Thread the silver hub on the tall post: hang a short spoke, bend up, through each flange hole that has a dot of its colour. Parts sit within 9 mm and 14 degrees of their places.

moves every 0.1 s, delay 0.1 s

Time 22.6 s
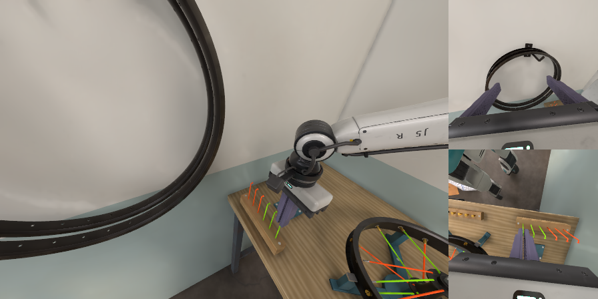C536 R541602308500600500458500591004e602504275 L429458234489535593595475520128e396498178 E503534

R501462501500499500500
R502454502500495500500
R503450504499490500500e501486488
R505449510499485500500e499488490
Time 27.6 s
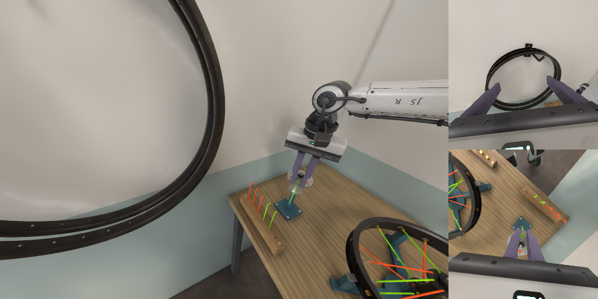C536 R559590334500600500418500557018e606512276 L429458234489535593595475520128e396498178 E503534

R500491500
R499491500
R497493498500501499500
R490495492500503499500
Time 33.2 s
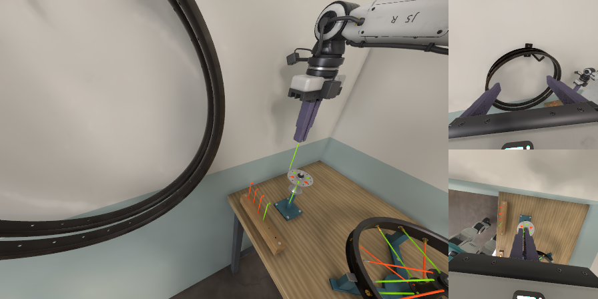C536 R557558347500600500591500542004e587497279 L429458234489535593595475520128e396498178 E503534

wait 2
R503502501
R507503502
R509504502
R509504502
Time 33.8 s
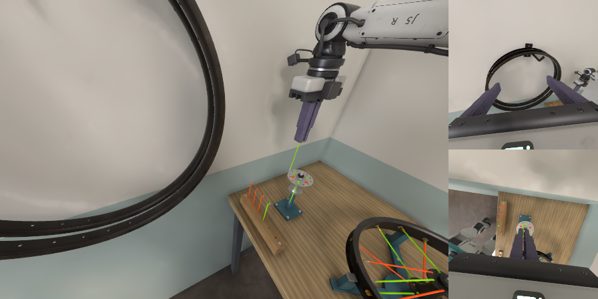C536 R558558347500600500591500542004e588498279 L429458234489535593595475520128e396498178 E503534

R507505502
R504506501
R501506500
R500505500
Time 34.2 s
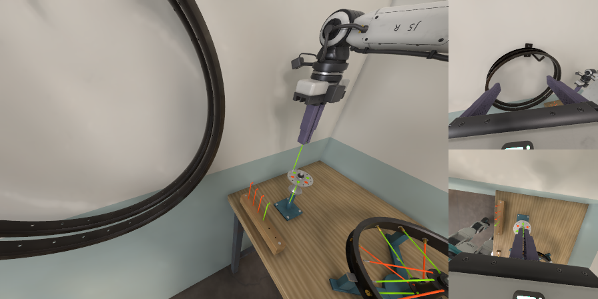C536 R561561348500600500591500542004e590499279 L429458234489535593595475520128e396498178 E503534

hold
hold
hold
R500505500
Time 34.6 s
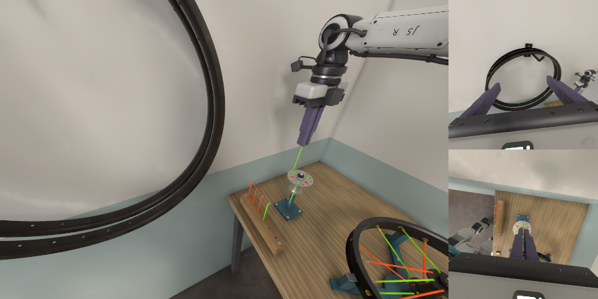C536 R561562348500600500591500542004e590500279 L429458234489535593595475520128e396498178 E503534

R500513500
R500523500
R500531500e511515504
R500535500
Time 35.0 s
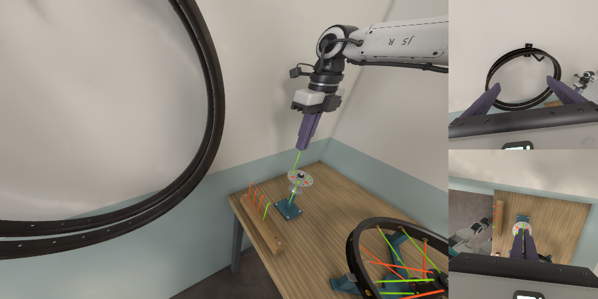C536 R561568348500600500591500542004e592501280 L429458234489535593595475520128e396498178 E503534

R501534500
R501530500
R500525500
R500519500
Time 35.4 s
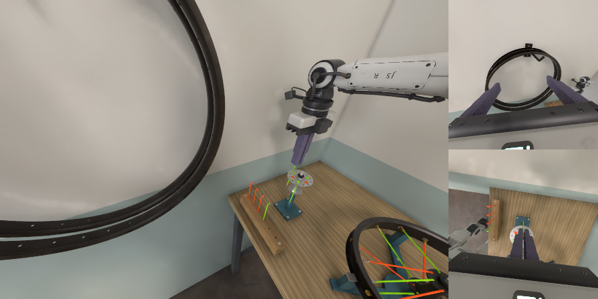C536 R561583348500600500591500542004e595508282 L429458234489535593595475520128e396498178 E503534

R500514499
R500510499
R500507500500500500514
R500504500
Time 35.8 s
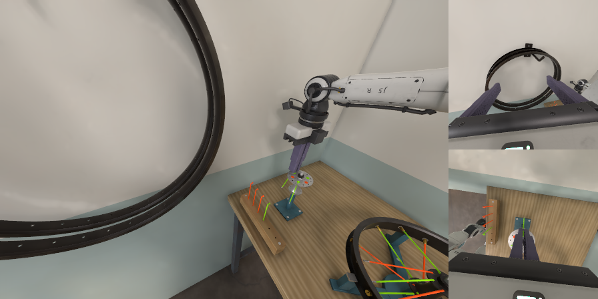C536 R561589348500600500591500542004e596511283 L429458234489535593595475520128e396498178 E503534

R501502499
hold
hold
hold
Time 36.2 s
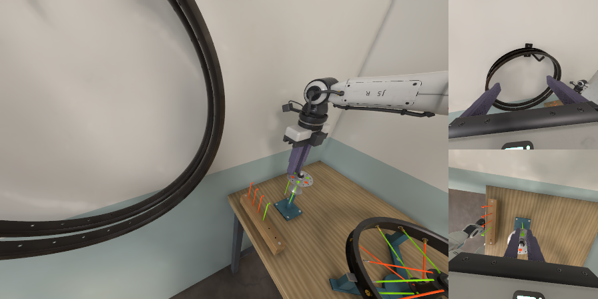C536 R561591348500600500591500542018e596511283 L429458234489535593595475520128e396498178 E503534

hold
R500493500
R499485499500501500500
R495474496500505500500
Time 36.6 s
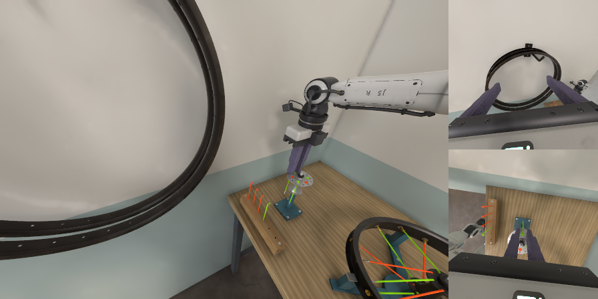C536 R561589348500600500591500542018e596511282 L429458234489535593595475520128e396498178 E503534

R490465491500511500500
R480469482500525500500
R472479475500539500500e492475488
R468494472500546500500e490476489
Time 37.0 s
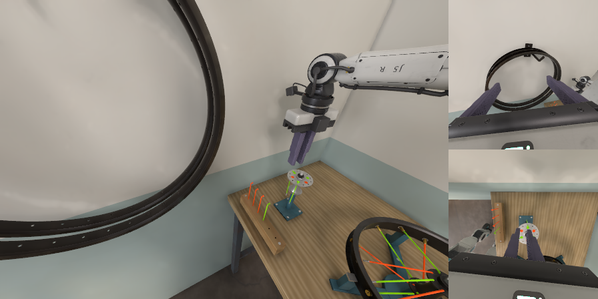C536 R556577343500600500598500522018e595504279 L429458234489535593595475520128e396498178 E503534

R468506471499548500500e489480491
R471517472499549501500e487483494
R474525475500550501500e487488497
R479531480500546500500e494503505
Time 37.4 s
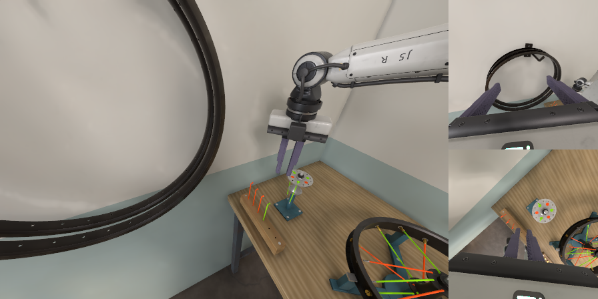C536 R543578331500600500588500452018e590494275 L429458234489535593595475520128e396498178 E503534

R484533485499539500500e503517513
R490531491499526501500e506521514
R495526496500515501500e505519511
R498518498500507500500e505515507
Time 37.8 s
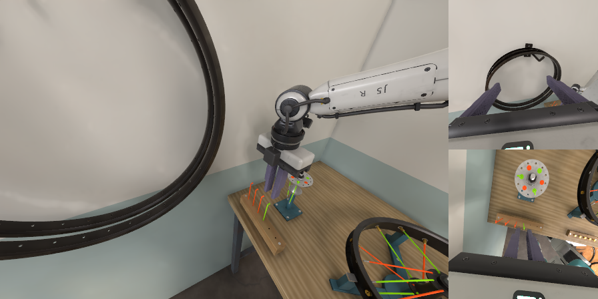C536 R535592324500600500548500412018e589499279 L429458234489535593595475520128e396498178 E503534

R499510499500502500500e504510505
R500504501
R500502501
hold
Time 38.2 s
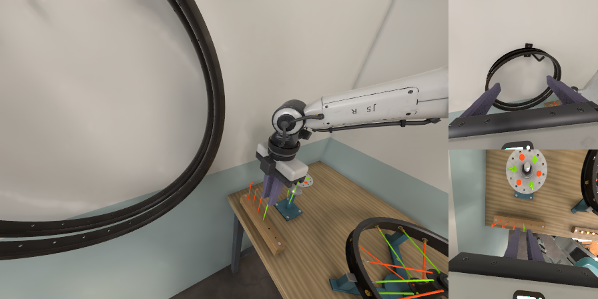C536 R535598323500600500542500409018e591503281 L429458234489535593595475520128e396498178 E503534

hold
hold
R500503499
R500507499
R501510499
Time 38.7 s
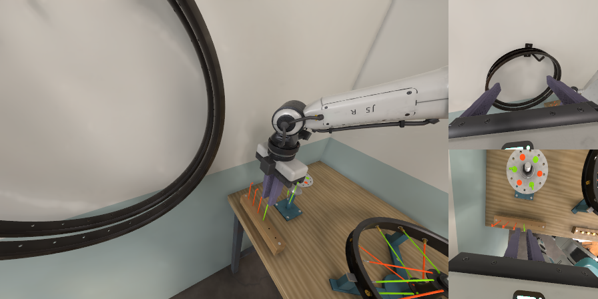C536 R535598323500600500543500410018e591503281 L429458234489535593595475520128e396498178 E503534

R501512498500501500500
R500510498
R500506499
hold
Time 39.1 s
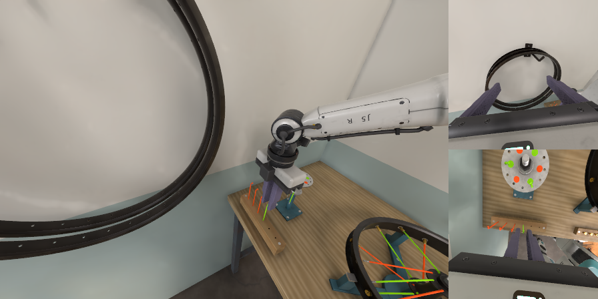C536 R535603323500600500542500409018e591505282 L429458234489535593595475520128e396498178 E503534

hold
R500500500500500500482
hold
hold
hold
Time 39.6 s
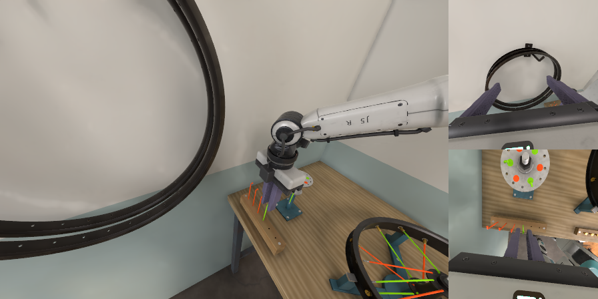C536 R535604323500600500542500409016e591505283 L429458234489535593595475520128e396498178 E503534

hold
hold
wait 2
R500494500
R500486500
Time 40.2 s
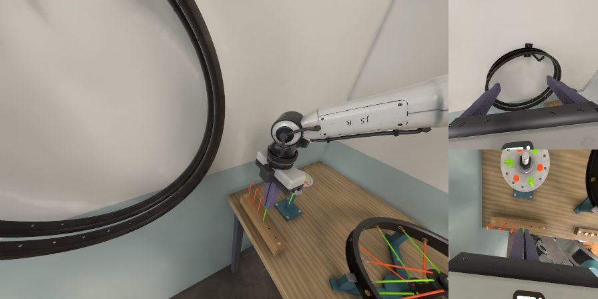C536 R535603323500600500542500409004e591505283 L429458234489535593595475520128e396498178 E503534

R500475500
R501465501500498500500
R502458501500490500500
R503455501500480500500
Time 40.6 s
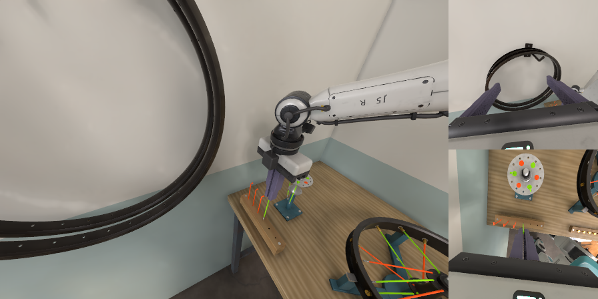C536 R535591323500600500545500411004e592501280 L429458234489535593595475520128e396498178 E503534

R505458502500468500500
R507463503499459500500
R509467504499455500500
R510470505500453500500
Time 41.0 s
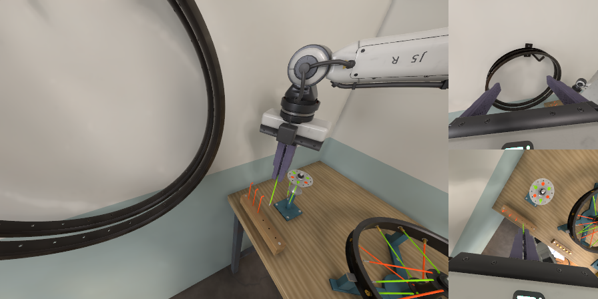C536 R538572324499600500584500445004e595499276 L429458234489535593595475520128e396498178 E503534

R513471506501452500500e504500497
R515472507500452500500
R517473508500452499500
R520477510500452499500
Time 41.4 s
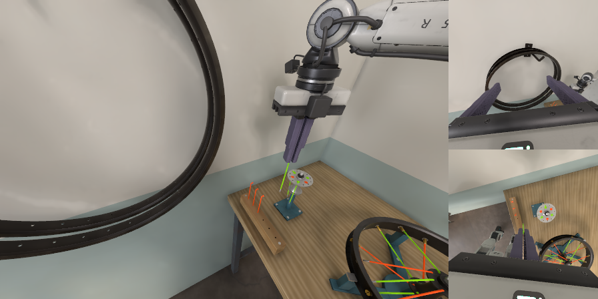C536 R544559327499600500599501515004e598500275 L429458234489535593595475520128e396498178 E503534

R523480511500452500500
R525484512500452500500
R528489513500452500500e505505500
R530495514500454500500e506506500
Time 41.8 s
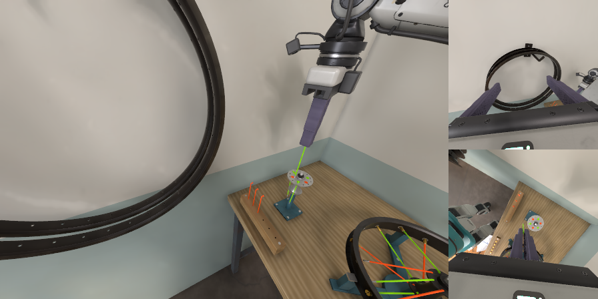C536 R554551332500600500563500577004e600503276 L429458234489535593595475520128e396498178 E503534

R531504514500460500500e508510500
R531512514501468499500
R526516512501480499500
R517515509500491500500
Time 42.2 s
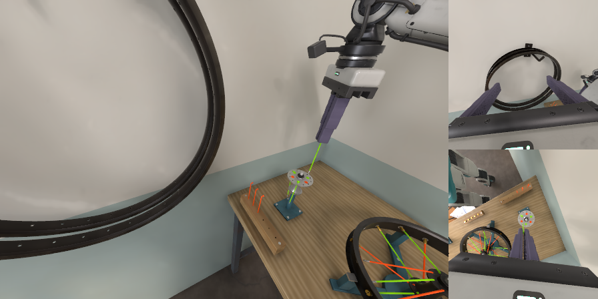C536 R568553338500600500514500599004e603507276 L429458234490535593595475520128e396498178 E503534

R510512505500497500500
R506508503
hold
R500501500
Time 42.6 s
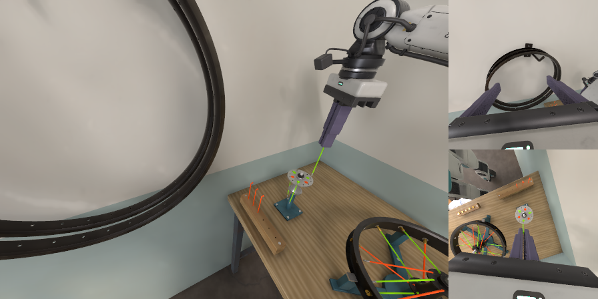C536 R572558340500600500509500600004e605510276 L429458234489535593595475520128e396498178 E503534

hold
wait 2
R499503500
R499506500
R499507500
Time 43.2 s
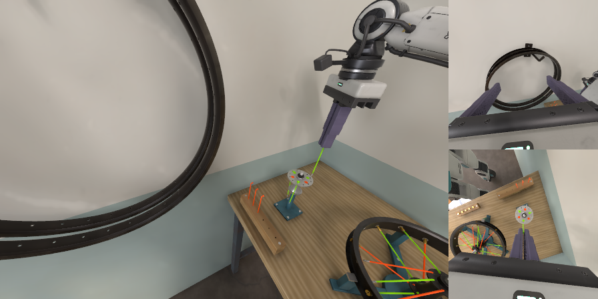C536 R572559340500600500509500600004e606510276 L429458234489535593595475520128e396498178 E503534

R500506500
R500505500
R500504500
R500503500
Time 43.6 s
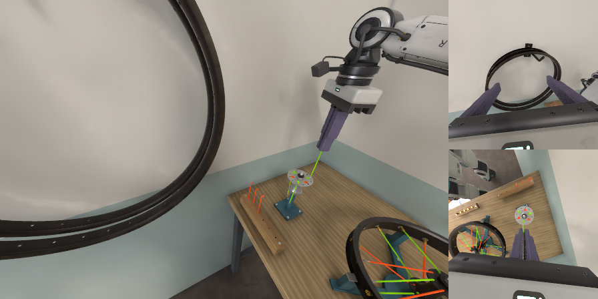C536 R571561340500600500509500600004e606511276 L429458234489535593595475520128e396498178 E503534

hold
hold
hold
R500505500
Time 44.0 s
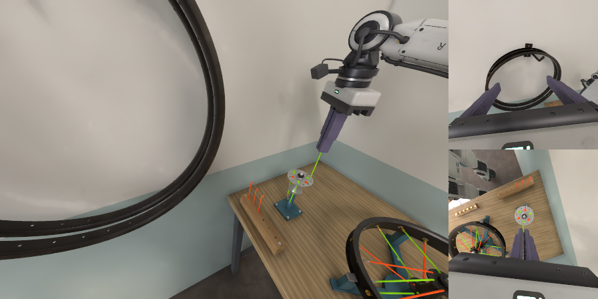C536 R571562340500600500509500600004e607512276 L429458234489535593595475520128e396498178 E503534

R500512500
R501523500
R501531500
R501535500
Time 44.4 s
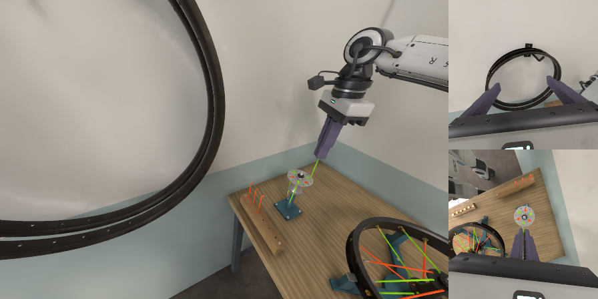C536 R572570340500600500509500600004e608514276 L429458234489535593595475520128e396498178 E503534

R501534500
R501530500
R501525500e503506500
R500519500
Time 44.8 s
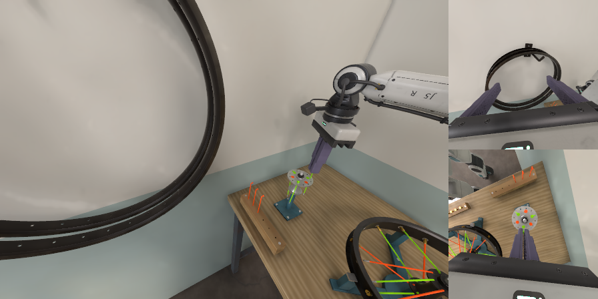C536 R572584340500600500509500600004e611520276 L429458234489535593595475520128e396498178 E503534

R500514500
R500510500
R500507500500500500514
hold
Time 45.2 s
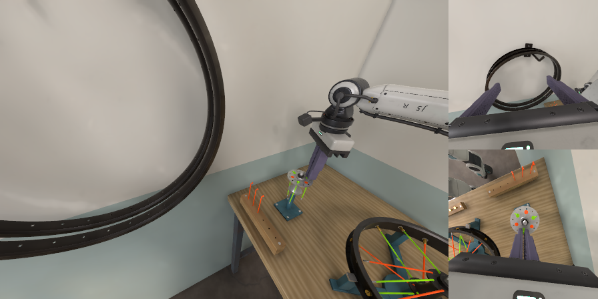C536 R572590340500600500509500600004e612522276 L429458234489535593595475520128e396498178 E503534

R500501499
hold
hold
hold
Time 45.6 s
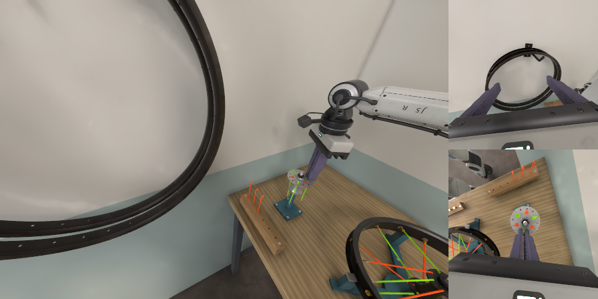C536 R572591340500600500509500600004e612523276 L429458234489535593595475520128e396498178 E503534

hold
hold
hold
hold
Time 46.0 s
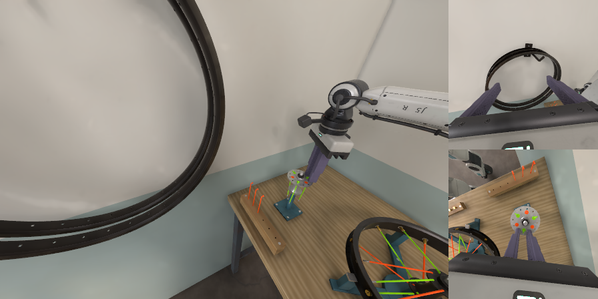C536 R572590340500600500509500600018e612523276 L429458234489535593595475520128e396498178 E503534

hold
R500494500
R499487500
R492476499500499500500
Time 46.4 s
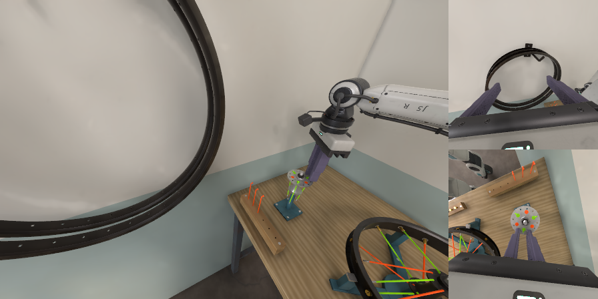C536 R572589340500600500509500600018e612522276 L429458234489535593595475520128e396498178 E503534

R483469496500496500500
R470474493500491500500
R458484491500487500500
R453496489500484499500
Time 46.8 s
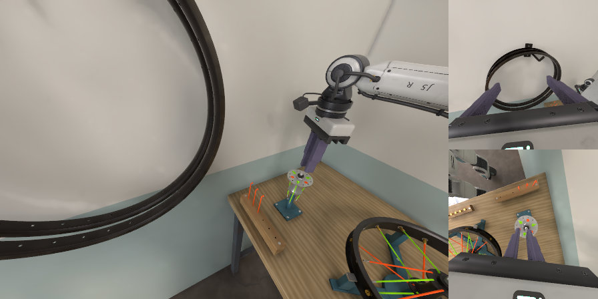C536 R562578338500600500499500600018e608518277 L429458234489535593595475520128e396498178 E503534

R452506489500483500500
R454516489499482500500e480500513
R458523490499483500500
R466528492500485501500
